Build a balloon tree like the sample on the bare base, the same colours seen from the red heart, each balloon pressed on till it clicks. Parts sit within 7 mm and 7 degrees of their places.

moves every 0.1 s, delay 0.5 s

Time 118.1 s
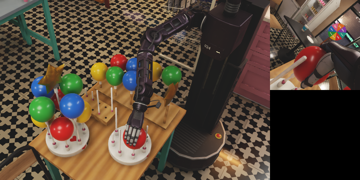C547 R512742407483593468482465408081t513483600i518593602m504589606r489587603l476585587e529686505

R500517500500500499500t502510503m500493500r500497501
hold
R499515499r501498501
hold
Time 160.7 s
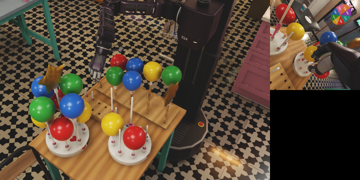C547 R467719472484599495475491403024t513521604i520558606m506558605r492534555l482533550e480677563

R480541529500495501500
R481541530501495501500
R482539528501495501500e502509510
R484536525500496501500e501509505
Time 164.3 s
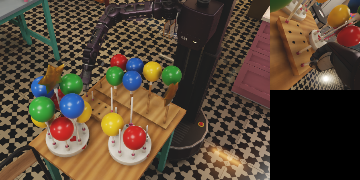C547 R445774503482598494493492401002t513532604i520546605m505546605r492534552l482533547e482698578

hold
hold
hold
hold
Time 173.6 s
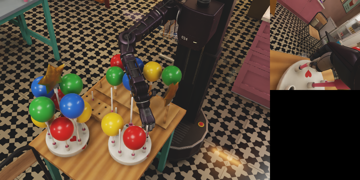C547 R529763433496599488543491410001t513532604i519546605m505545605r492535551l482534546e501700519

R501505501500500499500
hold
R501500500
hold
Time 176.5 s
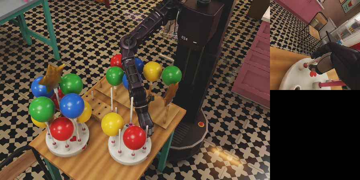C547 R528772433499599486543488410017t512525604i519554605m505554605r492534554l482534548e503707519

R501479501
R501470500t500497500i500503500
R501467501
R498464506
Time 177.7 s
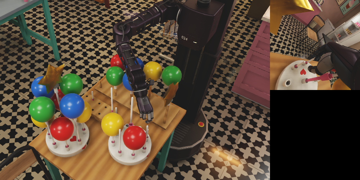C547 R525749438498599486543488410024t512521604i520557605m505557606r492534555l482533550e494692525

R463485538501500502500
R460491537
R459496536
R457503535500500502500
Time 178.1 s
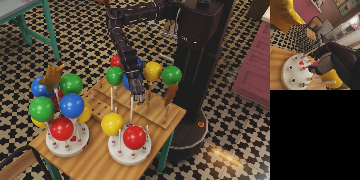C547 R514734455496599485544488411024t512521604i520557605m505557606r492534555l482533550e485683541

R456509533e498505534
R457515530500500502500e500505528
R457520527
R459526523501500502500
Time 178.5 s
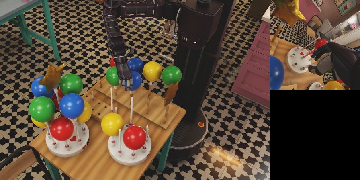C547 R500728469494599485543489411024t512521604i520557605m505557606r492534555l482533550e480681560

R460531521
R463535518500500502500
R465539516500500503500
R472541511
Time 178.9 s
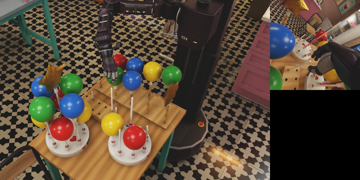C547 R480733485492599485544490411024t512521604i520557605m505557606r492534555l482533550e480683575

R478540508500500502500
R486535504
R494526502500500502500e501510491
R499514501
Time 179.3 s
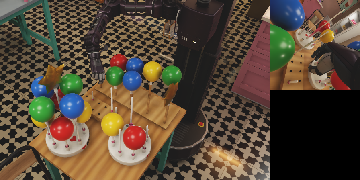C547 R465744493491598485544491411024t512521604i520557605m505557606r492534555l482533550e481689580

R501504500
hold
R501499500
R501501500t500505500i500496500m500494499
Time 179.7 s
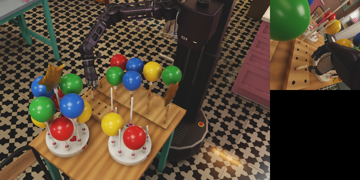C547 R455762498489598485544492411024t512521604i520557605m505557606r492534555l482533550e481696576

R500510499
R499521498i500495500m500495500
R499522497t500504500i500495500m500496500
R499517498i500495500m500496500
R500509499500500500500t500503500i500495500m500496500
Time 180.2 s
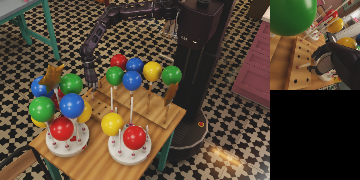C547 R455764498487598485544492411024t512521604i520557605m505557606r492534555l482533550e481697575

R501503500t500504500i500496500
Rt500504500
Rt500504499i500498499m500498499r500500499
Rt500502500i500499500m500499500r499500500
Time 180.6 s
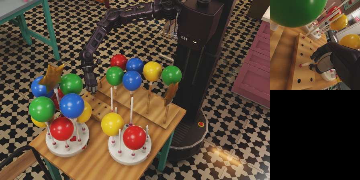C547 R454772497488598485544492411011t513527604i520551605m505550605r492534555l482533550e482702572

Rt500503499i500498499m500498499
Rr500500498l501500498
Rt500504499i500497499m500498499
hold
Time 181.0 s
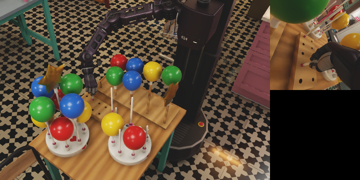C547 R454774497488598485544492411004t513531604i520547605m505547605r492534555l482533550e482703570

Rr500500498l500501498
R501498500i499499500
R501490500m500498499r500501498
R501481500
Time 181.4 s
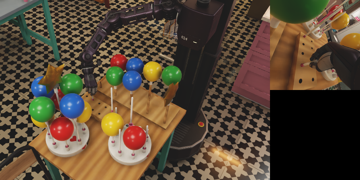C547 R454774497488598485544492411002t513532604i520546605m505546605r491534554l482533549e482703570

R502473500
R501470501
R501479501
hold
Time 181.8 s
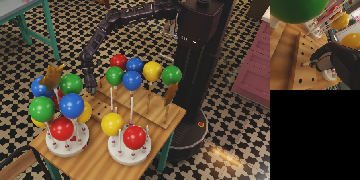C547 R454773497488598485544492411001t513532604i520545605m505547605r492534552l482534546e482703570

hold
hold
hold
R503494497
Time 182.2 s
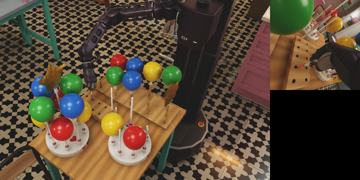C547 R454763497487598485544492411001t513532604i520546605m505546605r492535551l482534546e481698574

R505487494
R510478488e498487498
R515472482
R521468474500497500500
R527468469500494499500
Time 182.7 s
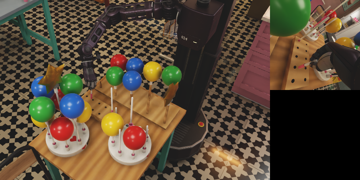C547 R454762497488598485544492411001t513532604i520546605m505546605r492535551l482534546e481697574

R533472464500491499500
R536479463501489499500e502493468
R540487462501487499500e504495462
R542494463501486498500e507499461
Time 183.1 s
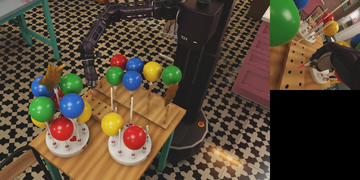C547 R457754492488598485544492411001t513532604i520546605m505546605r492535551l482534546e480693573

R544504465501486498500
R544511467501486499500
R543519471501486499500
R539522475501487499500
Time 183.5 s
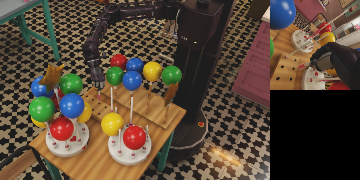C547 R467744480490598485552492415001t513532604i520546605m505546605r492535551l482534546e480689563

R534524481501489499500
R528522486500490500500e515512476
R520517492500493500500
R512511495500496500500
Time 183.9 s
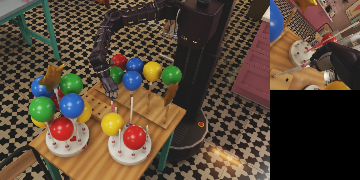C547 R486744462496599485570492429001t513532604i520546605m505546605r492535551l482534546e484691546

R506505498
hold
hold
R502503500
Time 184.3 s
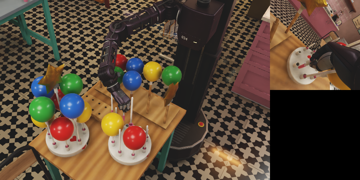C547 R500754453500599486581492442001t513532604i520546605m505546605r492535551l482534546e490697533

R503507499
R504508497
R503508497
R502511497501500500500
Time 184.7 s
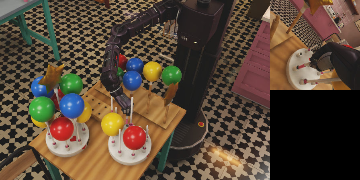C547 R503757451501599486583492445001t513532604i520546605m505546605r492535551l482534546e492699531

R502514498
R502510499
hold
R501500500500500500500
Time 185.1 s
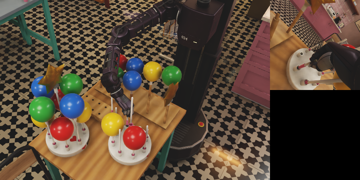C547 R503759450501599486583492445001t513532604i520546605m505546605r492535551l482534546e493701530

hold
R501499500
R501500500
R500503501500500499500
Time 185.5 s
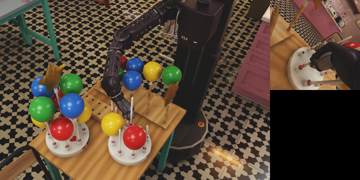C547 R504764449501599487583492445001t513532604i520546605m505546605r492535551l482534546e495704527

R499507501499500498500
R499508501499500498500
R500507500
R501504500
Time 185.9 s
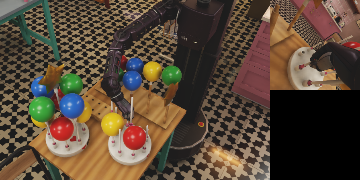C547 R503764449501599488583492445001t513532604i520546605m505546605r492535551l482534546e496704527

hold
hold
hold
hold
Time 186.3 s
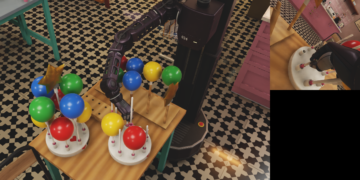C547 R503767449503599487583490445001t513532604i520546605m505546605r492535551l482534546e497706527

Rt501502499m500499500
Rt500501500i500499500
Rt500499500i500501500m500501500
Rt500497500i500504500m500503500
Rt500495500i500506500m500506500
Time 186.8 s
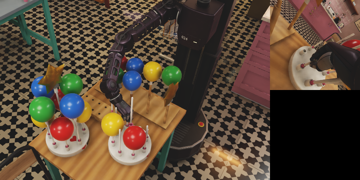C547 R503768449503599487583490445001t513532604i520546605m505546605r492535551l482534546e497707526

Rt500493500i500508500m500507500r500500502l500500501
Rt500495500i500505500m500505500
Rl500500501
Rr500500502l500500501
Rl500500501
Rl500500501
Rr500499501l500500501
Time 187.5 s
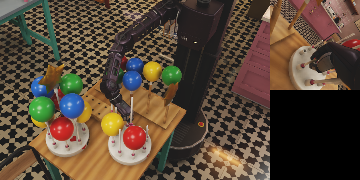C547 R503768449503599487583490445009t513529604i520550605m505551605r492535551l482534546e497707526

hold
Rr500499501l501499502
hold
R501497501t500496500i500504500m500503500
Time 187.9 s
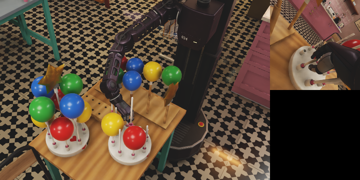C547 R503768449503599487583490445017t513525604i520554605m505554605r492535554l482534548e497707526

R501488501
R501478501
R501468502e488480507
R498460504499500501500e485476510
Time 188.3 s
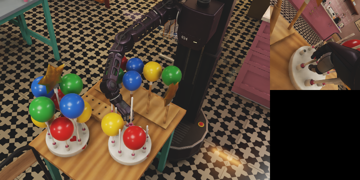C547 R503768449503599487583490445017t513525604i520554605m505554605r492534555l482534549e497707526

R493455510e482472518
R487453518499500502500
R482454526498500502500
R478457531498500502500
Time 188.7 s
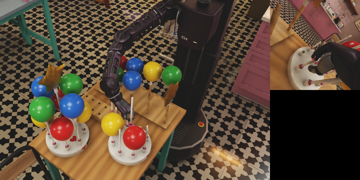C547 R503764450503599487583490445023t513521604i520557605m505557605r492533555l482533550e496704528

R475464536498500502500
R474472537
R474484538499500501500e489489537
R478496534499500501500e493495534
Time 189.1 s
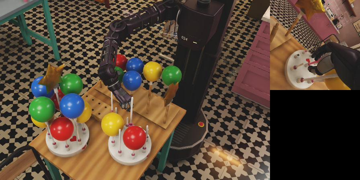C547 R500746454501599485583491445024t513521604i520558605m505557605r492533555l482533550e489693535

R485508524
R493515512500500501500
R498512504
hold
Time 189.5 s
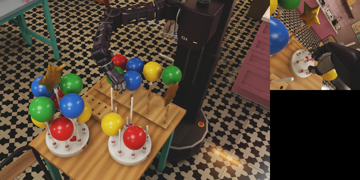C547 R489731468498598482583492445024t513521604i520558605m505557605r492533555l482533550e482686551

hold
hold
R502512498t500504500i500495500m500496500
R502523495
